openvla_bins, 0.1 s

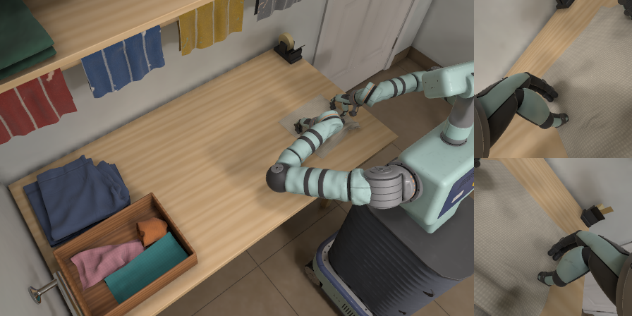R 414 -191 1634, -2 55 83, -63 -65 42, 34, tips 12 16 104, 17 63 105, 3 62 105. L 266 -93 1559, -2 55 83, 63 65 -42, 34, tips 13 -16 104, 17 -63 105, 4 -63 105. Base. Camera 2052, 2 -56 -83

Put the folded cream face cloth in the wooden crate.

128 128 128 128 128 128 108 128 128 128 128 128 128 128 128 128 128 128 129 128 128 128 107 128 128 128 128 128 128 128 128 128 128 128 128
